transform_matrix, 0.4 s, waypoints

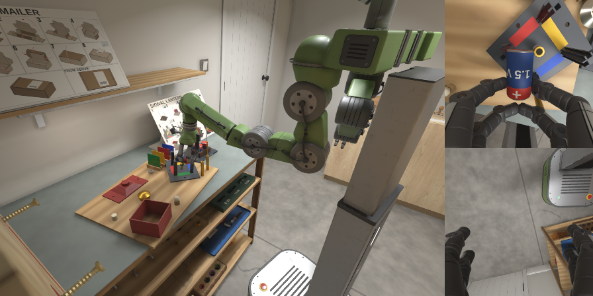R 164 -463 89, 0 0 -100, 0 100 0, 126, tips 18 -74 147, 18 74 147, -18 74 147, -18 -74 147. L 496 338 108, 2 5 -100, 46 -88 -3, 26, tips 18 21 146, 18 -21 146, -18 -6 142, -18 6 141. Base. Camera -237 794 635, 66 -58 -48, -65 -76 3
right matrix: -1.000 -0.002 -0.004 0.164 -0.002 1.000 -0.002 -0.463 0.004 -0.002 -1.000 0.089; gripper: 0.126; thumb: 0.018 -0.074 0.147; index: 0.018 0.074 0.147; middle: -0.018 0.074 0.147; ring: -0.018 -0.074 0.147
left matrix: 0.885 0.465 0.017 0.496 0.463 -0.885 0.047 0.338 0.037 -0.034 -0.999 0.108; gripper: 0.026; thumb: 0.018 0.021 0.146; index: 0.018 -0.021 0.146; middle: -0.018 -0.006 0.142; ring: -0.018 0.006 0.141
base: 0.000 0.000 0.000

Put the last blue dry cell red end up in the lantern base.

right matrix: -1.000 -0.002 -0.002 0.164 -0.002 1.000 -0.001 -0.463 0.002 -0.001 -1.000 0.089
left matrix: 0.885 0.465 0.016 0.492 0.464 -0.885 0.048 0.338 0.037 -0.035 -0.999 0.139; gripper: 0.012; thumb: 0.018 0.002 0.139; index: 0.018 0.006 0.135; middle: -0.018 0.004 0.137; ring: -0.018 -0.004 0.136
